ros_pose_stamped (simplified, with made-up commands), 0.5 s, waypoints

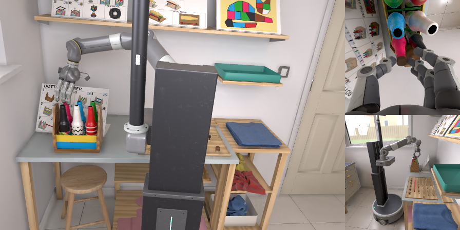R 452 605 276, -12 21 -97, -99 0 12, 28, tips 0 -29 176, 30 36 178, 0 22 180, -30 36 178. Base. Camera -971 51 814, 92 -2 -38, 1 -100 9
pose: {position: {x: 0.4524, y: 0.6054, z: 0.2761}, orientation: {x: -0.698, y: 0.706, z: 0.115, w: 0.032}}
gripper: {position: 0.0280}
thumb: {thumb_x: 0.0000, thumb_y: -0.0292, thumb_z: 0.1764}
index: {index_x: 0.0303, index_y: 0.0364, index_z: 0.1785}
middle: {middle_x: 0.0000, middle_y: 0.0221, middle_z: 0.1797}
ring: {ring_x: -0.0303, ring_y: 0.0358, ring_z: 0.1781}
base: {forward: 0.0000, left: 0.0000, turn_left: 0.000}

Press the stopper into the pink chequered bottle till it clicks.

pose: {position: {x: 0.4644, y: 0.6056, z: 0.2981}, orientation: {x: -0.698, y: 0.706, z: 0.115, w: 0.032}}
gripper: {position: 0.0454}
thumb: {thumb_x: 0.0000, thumb_y: -0.0359, thumb_z: 0.1763}
index: {index_x: 0.0303, index_y: 0.0329, index_z: 0.1780}
middle: {middle_x: 0.0000, middle_y: 0.0339, middle_z: 0.1786}
ring: {ring_x: -0.0303, ring_y: 0.0327, ring_z: 0.1781}
base: {forward: 0.0002, left: 0.0000, turn_left: -0.001}
